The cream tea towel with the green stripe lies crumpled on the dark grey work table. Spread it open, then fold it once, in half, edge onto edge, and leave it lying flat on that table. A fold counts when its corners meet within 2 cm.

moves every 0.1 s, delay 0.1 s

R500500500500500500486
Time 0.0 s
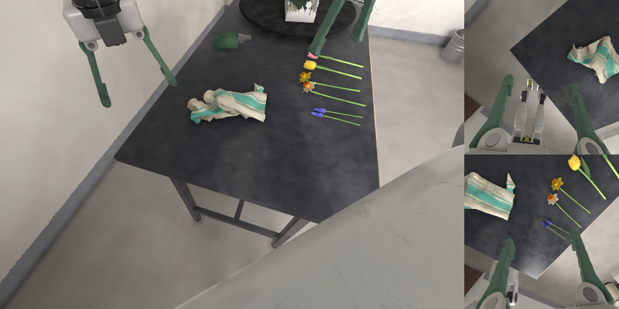C557 R566569377500600500589500545124e611476321 L451573337500600500589500545124e420489272

R493505505501500501500
R482512513503499502474
R472520521504499502500
R465524526504499502484
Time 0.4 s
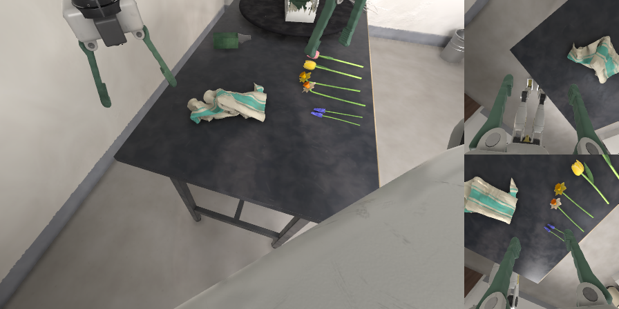C557 R559574382498600503589500546097e607478325 L451572337500600500589500545124e419489272

R461527528505499502500
R459529529505499503480
R461530528505499504500e475522523
R464529526505499504491e481528522
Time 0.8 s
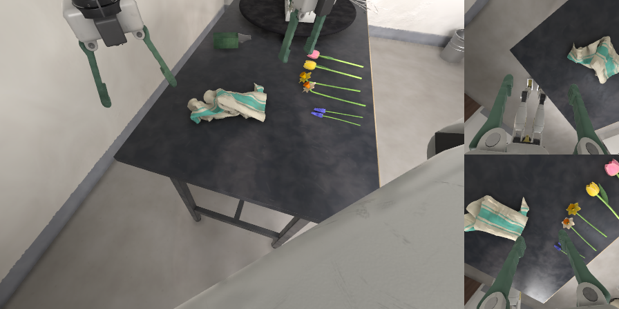C557 R544584392496600508588500547071e597482332 L451573337500600500589500545124e420489272

R468530523505499503500e484530520
R471533521505499503496e483528518
R473534520505499503500e485526515
R475534518505499503497e487531515
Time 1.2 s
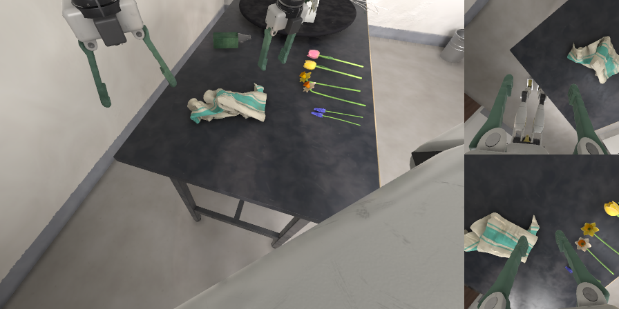C557 R531598402492599514587500549063e588493341 L451572337500600500589500545124e420489272

R480530515505499503500e494530512
R486523511505499503500e498520507
R493513507504499502500e502511503
R497505502
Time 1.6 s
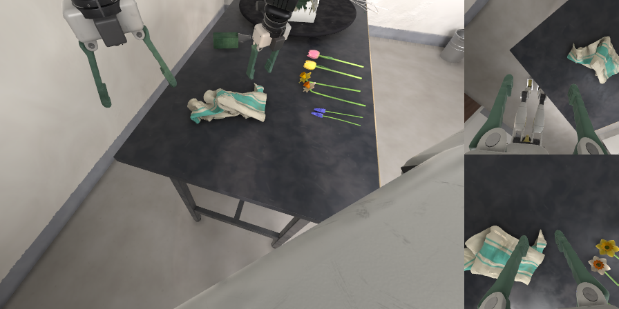C557 R523609407488597520587500550060e584504346 L451573337500600500589500545124e420489272

hold
hold
R500502500500500500492
R499511501
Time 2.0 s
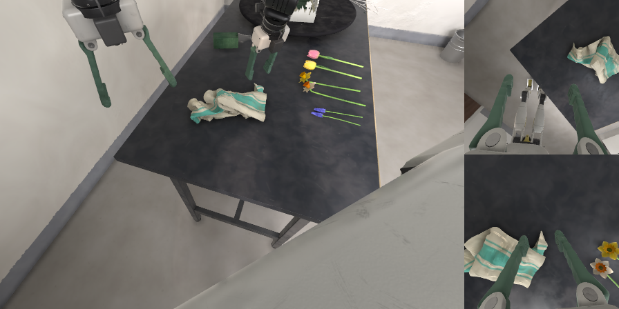C557 R523610408488597521586500550060e584506346 L451572337500600500589500545124e420489272

R497521502500498500484
R496527503
R497525503500498500500
R498520501
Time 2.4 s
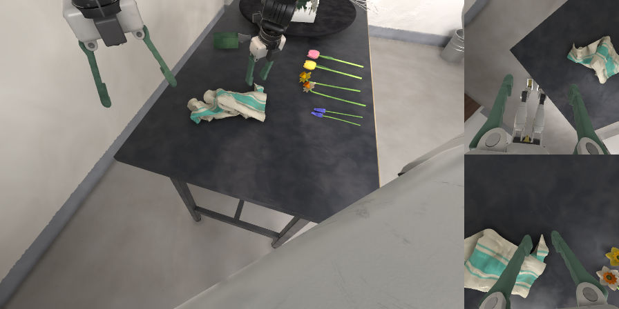C557 R522619409488597520585500552044e582510348 L451572337500600500589500545124e420489272

R500513500
R500508500
R500505500
R500506500
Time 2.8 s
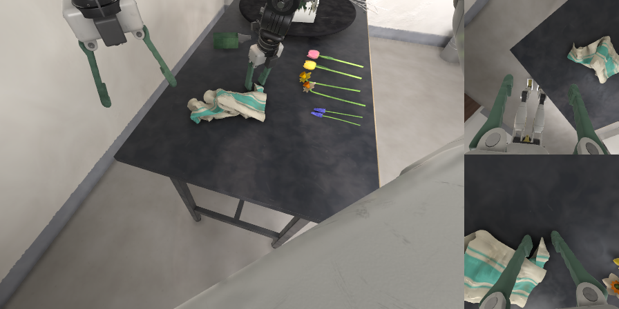C557 R521623409487597521585500553044e580513349 L451572337500600500589500545124e419489273

R500506500500500500490
R500506500500500500490
R500506500500500500490
R500506500500500500490
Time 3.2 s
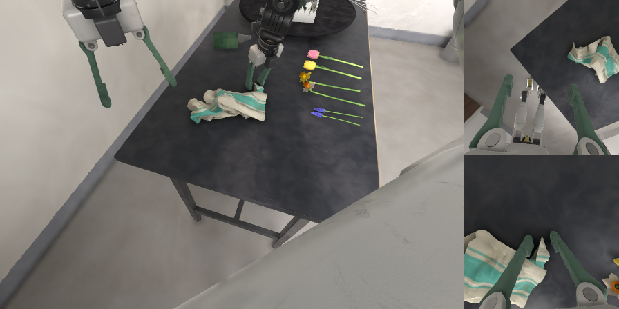C557 R521623409487597521585500553036e580513349 L451572337500600500589500545124e419489273

R500506500500500500490
R501505500500500500490
R501505500500500500490
R501505501500500500477
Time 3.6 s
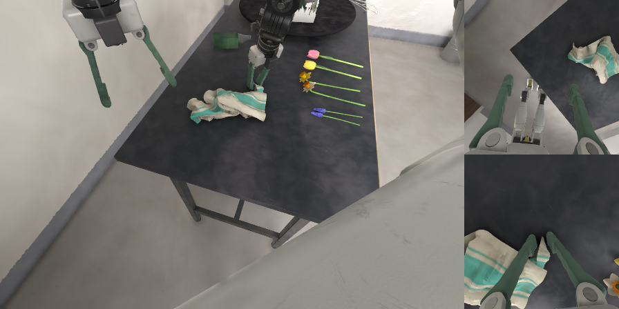C557 R521623409487597521585500553021e581513349 L451572337500600500589500545124e420489272

hold
hold
hold
hold
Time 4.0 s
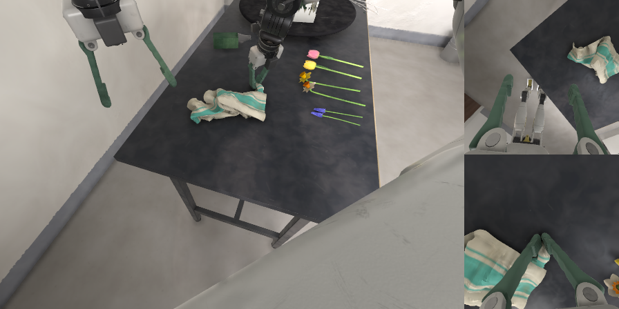C557 R521624409487597521585500553002e581513349 L451572337500600500589500545124e420489272

hold
hold
hold
hold
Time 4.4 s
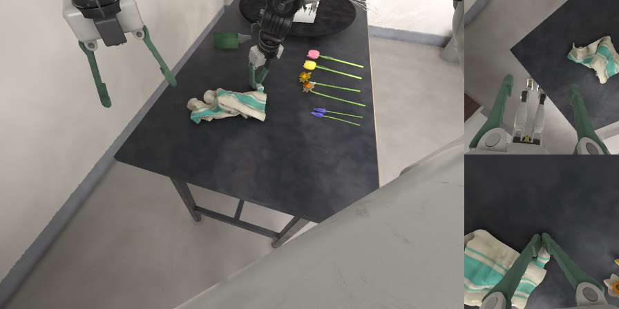C557 R521624409487597521585500553002e581513349 L451572337500600500589500545124e420489272

hold
hold
R497491498502497502500 L497501498504504500494e484493492
R494479495504493504500 L495501495508509500489e469488484
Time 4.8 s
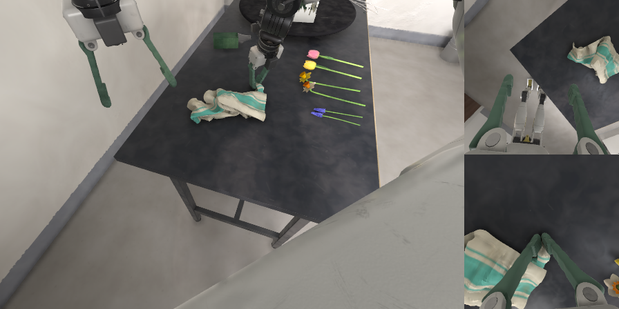C557 R521624409487597521585500553002e581513349 L451572337500600501589500545124e420489272

R492467492505492504500 L493500491510511499500e462490481
R492462490504492504500 L492500488509511498483e461495481
R491458490504492504500 L491500487509511498500
R490457491504492505500 L491500488509511499494
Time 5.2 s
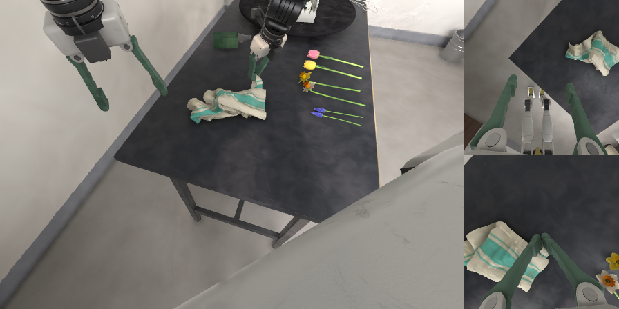C557 R518610405479594526578501563002e589507346 L448573333502599514595494530107e405485265

R490456489504492504500 L491502488509511499500
R490453488504492504500 L491501487509511499494
R489452487504492504500 L491501486509511499500
R488453486504492504500 L491501487509510499494
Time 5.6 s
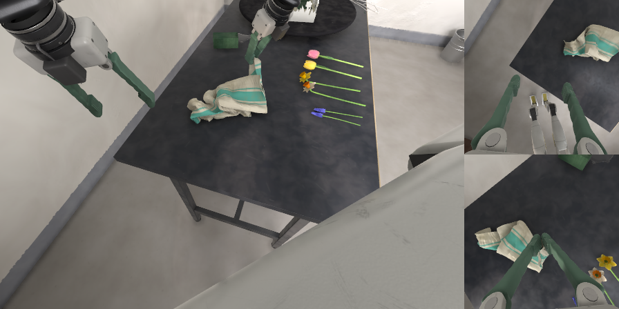C557 R514590400469591529570501571002e597498341 L444573327506596527599490513096e390486256

R489456487504492504500 L493501489509510499500
R489458487504492505500 L495501491509510499497
R487460485504491507500e519494489 L496501492508509499500
R485460483503490508500e519497490 L496501493507507500496
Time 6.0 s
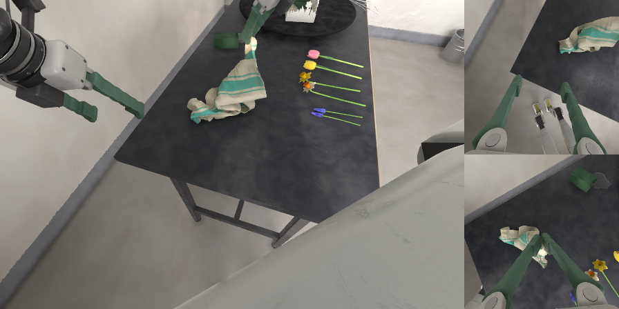C557 R508569393458585531560501580002e606491334 L441574322513591540599488495087e376489245

R484458482502489509500e519498490 L497501493507506500500
R483456480502489510500e516497490 L497502493506506500497
R481455478502489510500e514497491 L497502493506506499500
R479454476502489510500e511497492 L496502493506505500497
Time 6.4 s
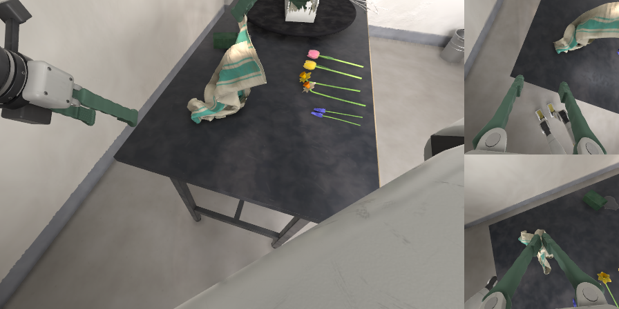C557 R502553386444579527548504588002e611490331 L440574320516587546598489486080e371491241

R478453475502489509500e508496493 L497502492507505500500
R479454474502489509500 L497502492507505500497
R478454474502489510500 L497502493506506499500
R478455474502489510500 L498502494506506499497
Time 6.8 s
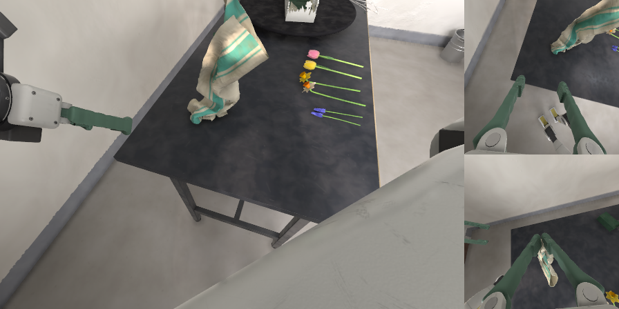C557 R493533375431569519533507594002e615488328 L439575316520582553597491477075e364495235

R478457474502489510500 L498502494506506500500e488509485
R479458475502489510500 L498502494507505500497e489509485
R481461476502489510500 L499501495507505500500
R482464478502489510500 L499501495506505500497
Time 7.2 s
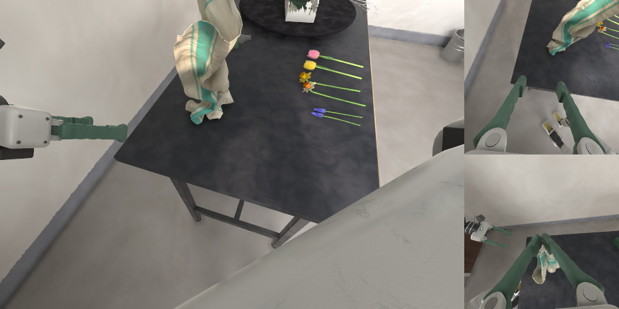C557 R484515364419558509517507598002e615486326 L438576314525577559595493469069e359500228

R483468480502489510500 L499502496506506500500
R485471482502489510500 L499501497507506499497
R488476485503489510500 L499501497507506499500
R490480487503490510500 L499500498507506500497
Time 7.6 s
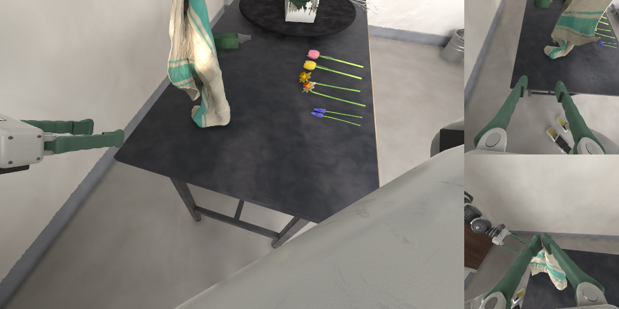C557 R477502356412547498500505600002e615486327 L437576312530571564592496461063e354506222

R493486491502490510500 L500501498506506500500
R496491495502490509500 L501500499506505499500
R498496498501493506500 L500500500504503499500
hold
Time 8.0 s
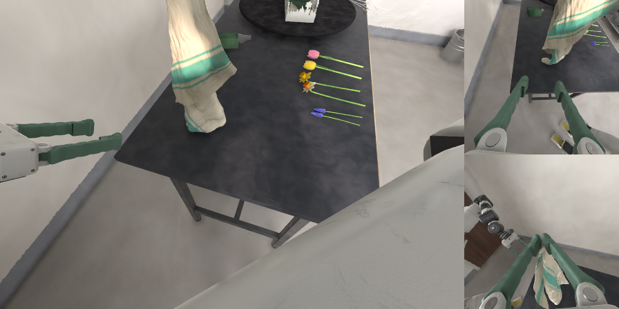C557 R474497353407535486486500599002e615491329 L437576312536565567588500453060e350513216

hold
R501500499
hold
hold
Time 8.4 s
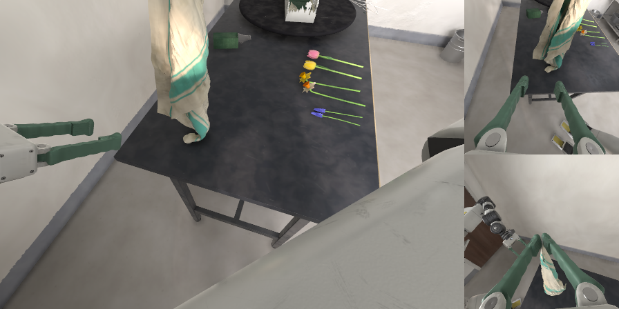C557 R474496352407534485485500599002e615492330 L437576312536564568588500453060e350514215

hold
hold
hold
hold
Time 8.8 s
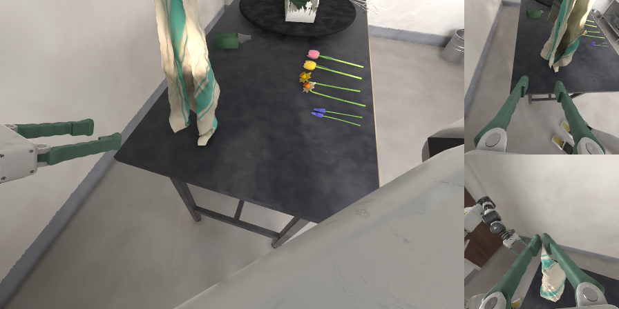C557 R474496352407534485485500599002e615492330 L437576312536564567588500453060e350514215

hold
hold
hold
hold
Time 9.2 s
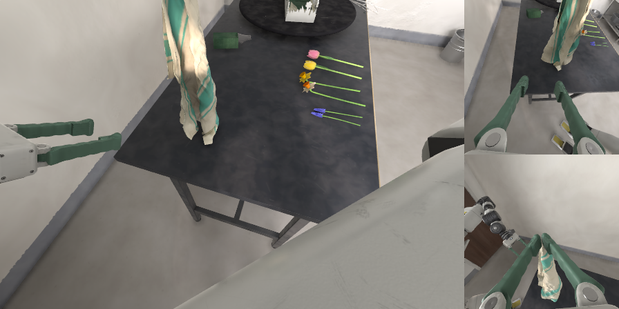C557 R474496352407534485485500599002e615492330 L437576312536564567588500453060e350514215

hold
hold
hold
hold
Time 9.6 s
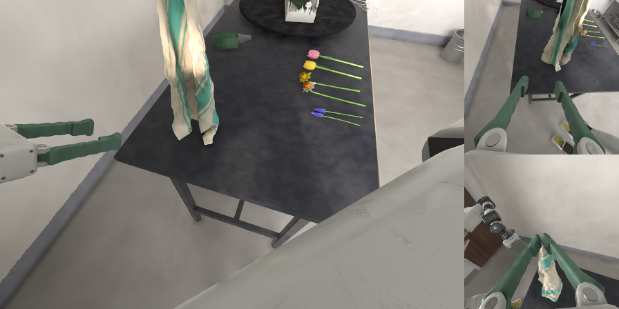C557 R474496352407534485485500599002e615492330 L437576312536564567588500453060e350514215

hold
hold
hold
hold
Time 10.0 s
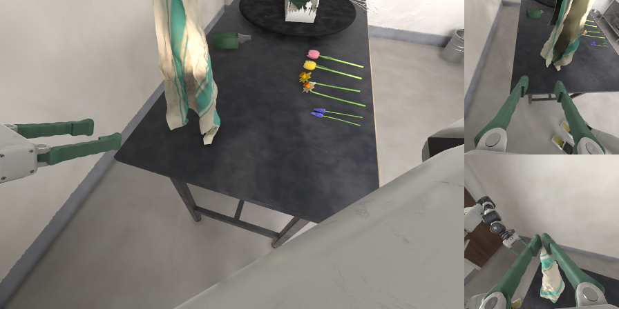C557 R474496352407534485485500599002e615492330 L437576312536564567588500453060e350514215

hold
hold
hold
hold
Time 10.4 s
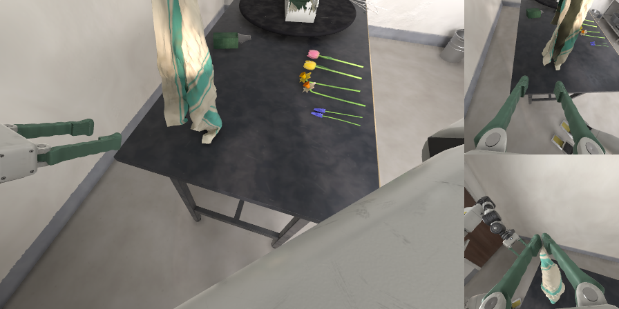C557 R474496352407534485485500599002e615492330 L437576312536564567588500453060e350514215

hold
hold
hold
hold
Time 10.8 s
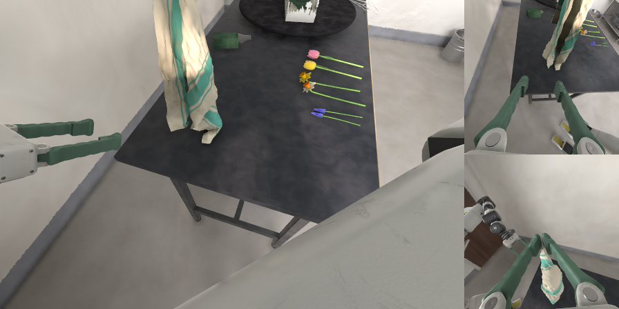C557 R474496352407534485485500599002e615492330 L437576312536564567588500453060e350514215

hold
hold
hold
hold
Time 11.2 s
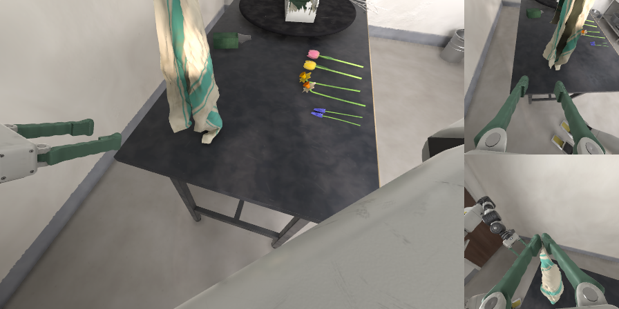C557 R474496352407534485485500599002e615492330 L437576312536564567588500453060e350514215

hold
hold
hold
hold
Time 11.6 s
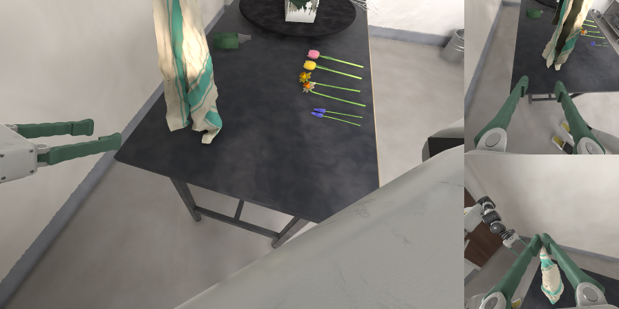C557 R474496352407534485485500599002e615492330 L437576312536564567588500453060e350514215

hold
hold
hold
hold
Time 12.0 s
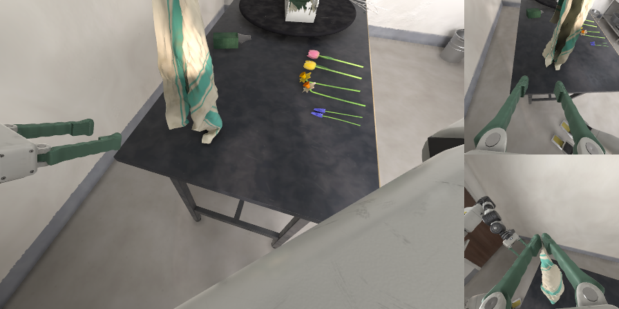C557 R474496352407534485485500599002e615492330 L437576312536564567588500453060e350514215

hold
hold
hold
hold
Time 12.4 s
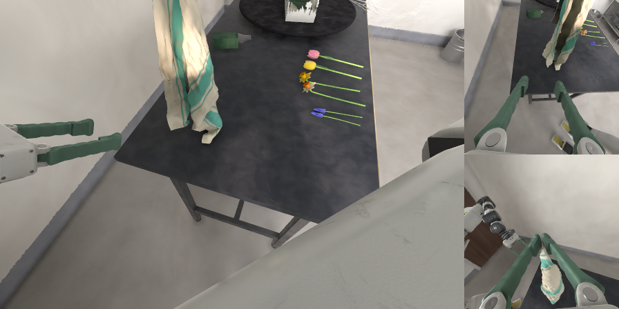C557 R474496352407534485485500599002e615492330 L437576312536564567588500453060e350514215

hold
hold
hold
hold
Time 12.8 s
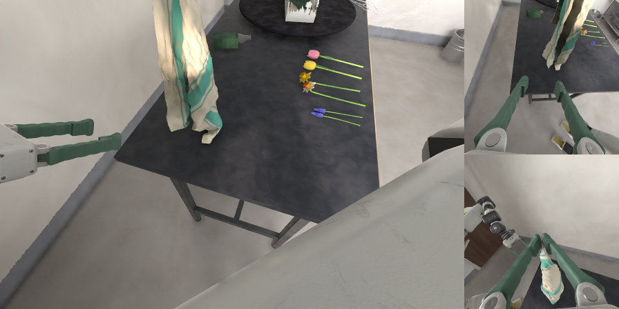C557 R474496352407534485485500599002e615492330 L437576312536564567588500453060e350514215

hold
hold
hold
hold
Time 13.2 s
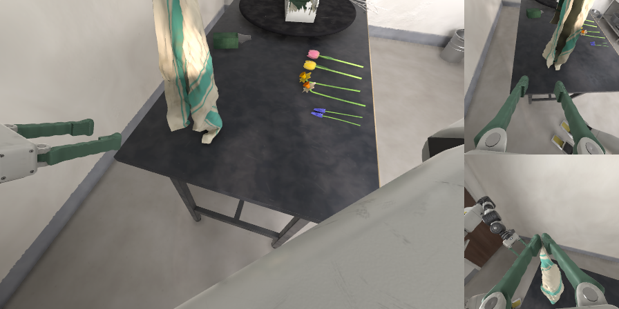C557 R474496352407534485485500599002e615492330 L437576312536564567588500453060e350514215

hold
hold
hold
hold
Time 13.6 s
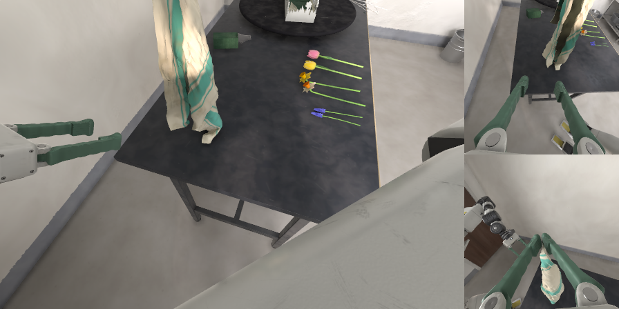C557 R474496352407534485485500599002e615492330 L437576312536564567588500453060e350514215

hold
hold
hold
hold
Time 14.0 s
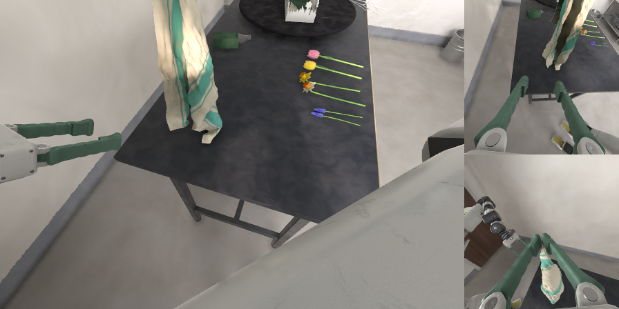C557 R474496352407534485485500599002e615492330 L437576312536564567588500453060e350514215

hold
hold
hold
hold
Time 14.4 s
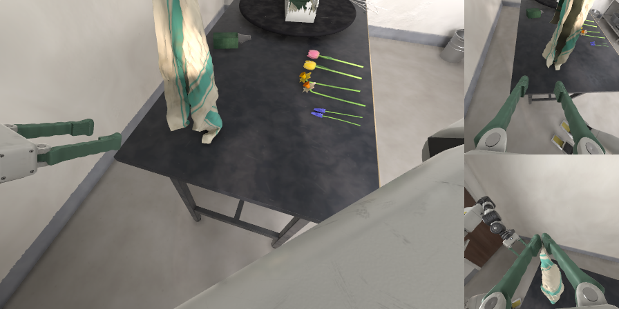C557 R474496352407534485485500599002e615492330 L437576312536564567588500453060e350514215

hold
hold
hold
hold
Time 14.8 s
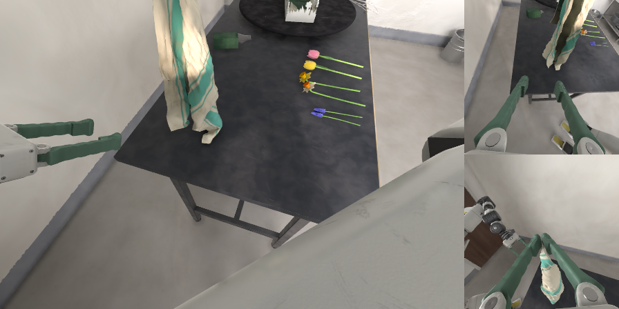C557 R474496352407534485485500599002e615492330 L437576312536564567588500453060e350514215

hold
hold
hold
hold
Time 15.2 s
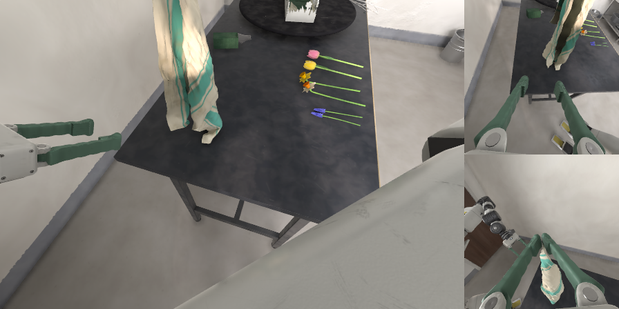C557 R474496352407534485485500599002e615492330 L437576312536564567588500453060e350514215

hold
hold
hold
hold
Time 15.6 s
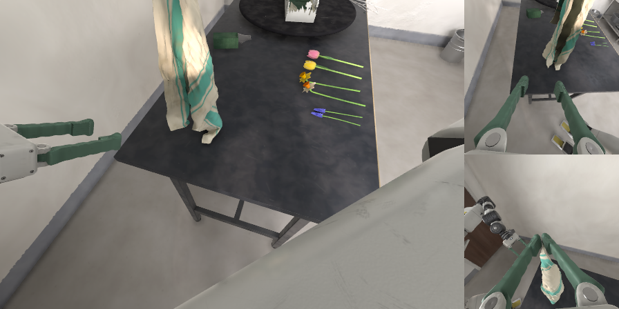C557 R474496352407534485485500599002e615492330 L437576312536564567588500453060e350514215

hold
hold
hold
hold
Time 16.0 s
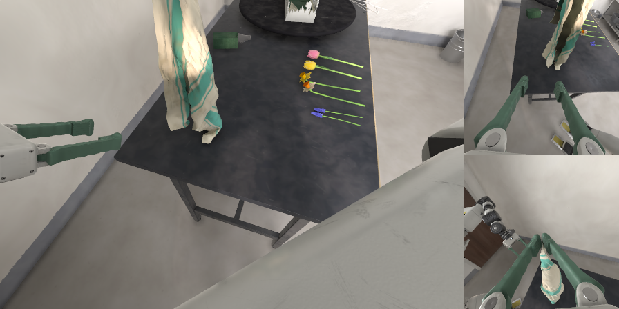C557 R474496352407534485485500599002e615492330 L437576312536564567588500453060e350514215

hold
hold
hold
hold
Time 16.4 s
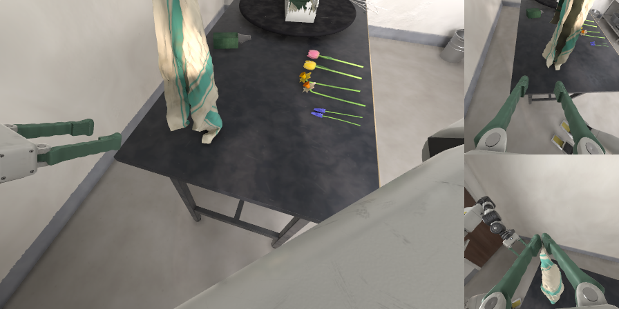C557 R474496352407534485485500599002e615492330 L437576312536564567588500453060e350514215

hold
hold
hold
hold
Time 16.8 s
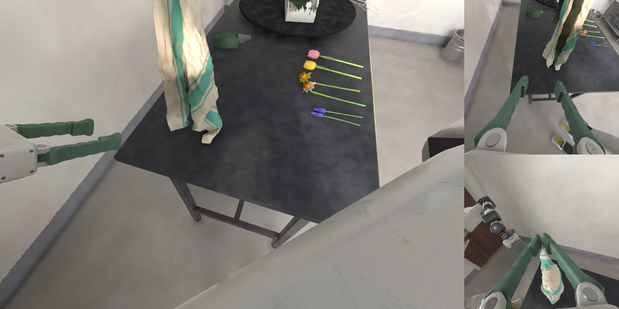C557 R474496352407534485485500599002e615492330 L437576312536564567588500453060e350514215

hold
hold
hold
hold
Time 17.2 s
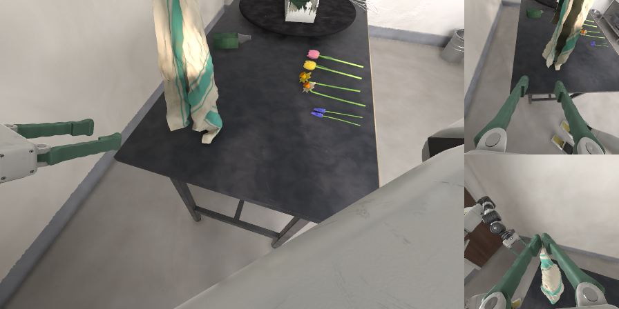C557 R474496352407534485485500599002e615492330 L437576312536564567588500453060e350514215

hold
hold
hold
hold
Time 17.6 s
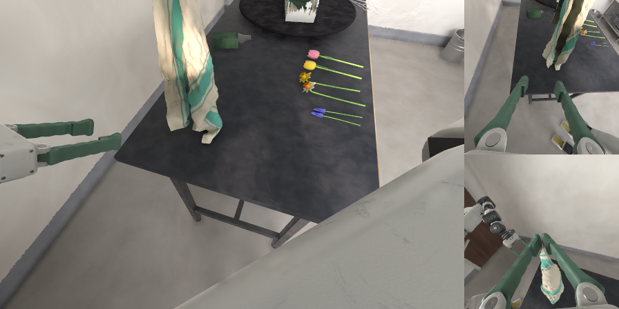C557 R474496352407534485485500599002e615492330 L437576312536564567588500453060e350514215

hold
hold
hold
hold
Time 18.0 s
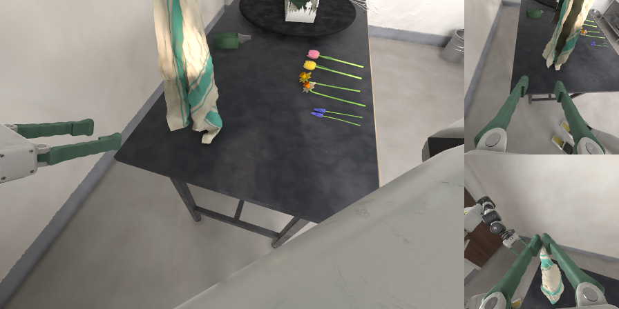C557 R474496352407534485485500599002e615492330 L437576312536564567588500453060e350514215

hold
hold
hold
hold
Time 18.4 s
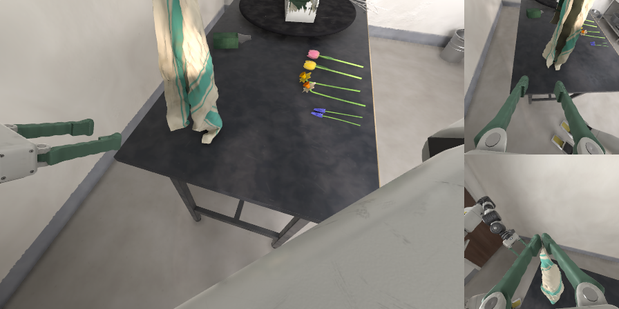C557 R474496352407534485485500599002e615492330 L437576312536564567588500453060e350514215

hold
hold
hold
hold
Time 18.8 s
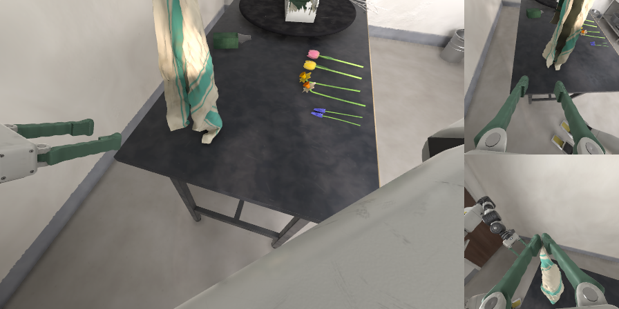C557 R474496352407534485485500599002e615492330 L437576312536564567588500453060e350514215

hold
hold
hold
hold
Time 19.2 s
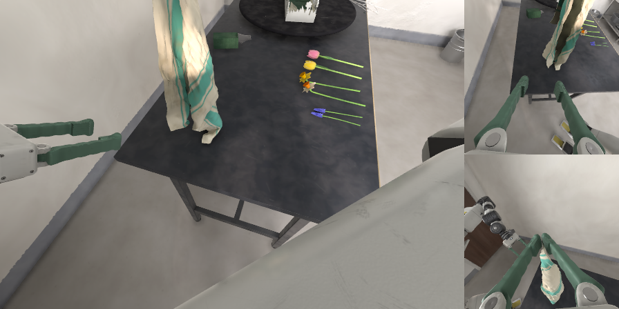C557 R474496352407534485485500599002e615492330 L437576312536564567588500453060e350514215

hold
hold
hold
hold
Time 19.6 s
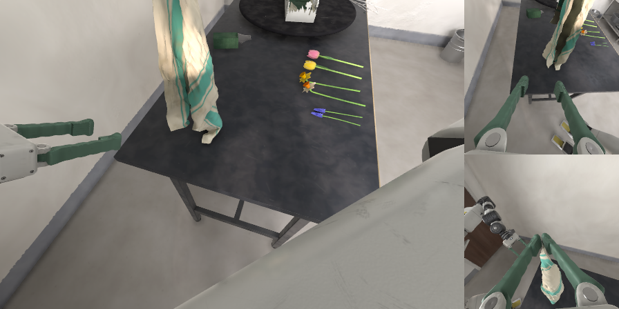C557 R474496352407534485485500599002e615492330 L437576312536564567588500453060e350514215

hold
hold
hold
hold
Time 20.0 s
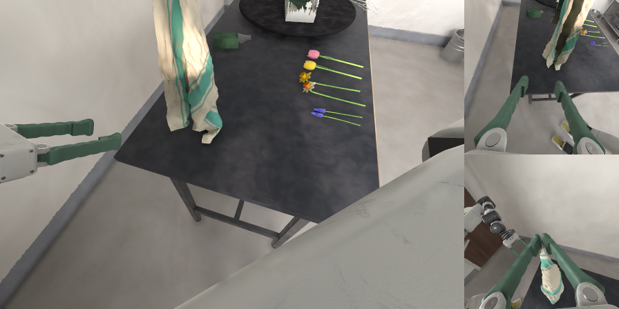C557 R474496352407534485485500599002e615492330 L437576312536564567588500453060e350514215

hold
hold
hold
hold
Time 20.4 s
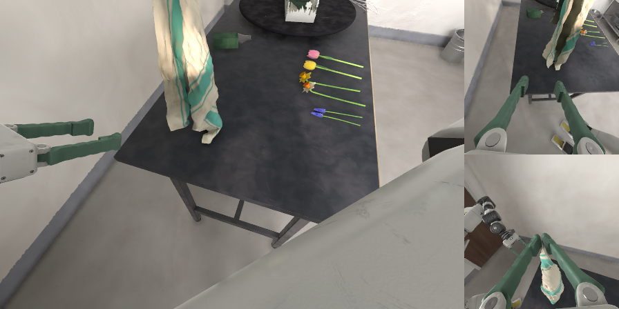C557 R474496352407534485485500599002e615492330 L437576312536564567588500453060e350514215

hold
hold
hold
hold
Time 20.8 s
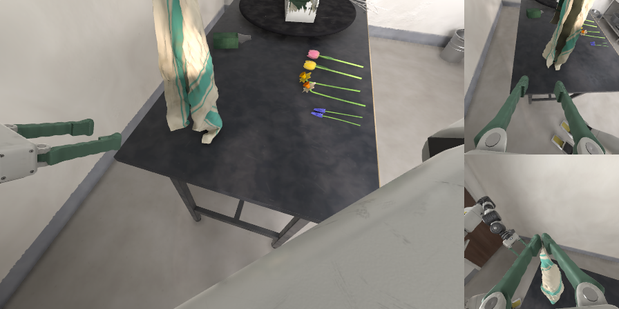C557 R474496352407534485485500599002e615492330 L437576312536564567588500453060e350514215

hold
hold
hold
hold
